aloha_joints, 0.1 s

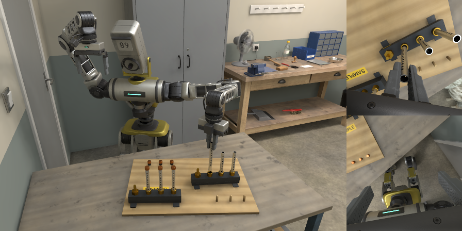R joints 164 18 -122 75 -25 110 -132, 324 -108 473, 0 0 -100, 0 -100 0, 110. L joints 127 70 -114 92 -78 100 -7, 424 415 205, 0 0 -100, 46 89 0, 13. Torso joints 400. Base. Camera 1322 394 770, -89 -14 -43, -15 99 -1
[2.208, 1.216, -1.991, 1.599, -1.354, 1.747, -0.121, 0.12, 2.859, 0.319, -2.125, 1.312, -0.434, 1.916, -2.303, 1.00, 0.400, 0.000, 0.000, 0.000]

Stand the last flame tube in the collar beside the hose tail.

[2.190, 1.227, -1.995, 1.612, -1.366, 1.725, -0.121, 0.00, 2.859, 0.319, -2.125, 1.311, -0.434, 1.916, -2.303, 1.00, 0.400, 0.000, 0.000, 0.000]
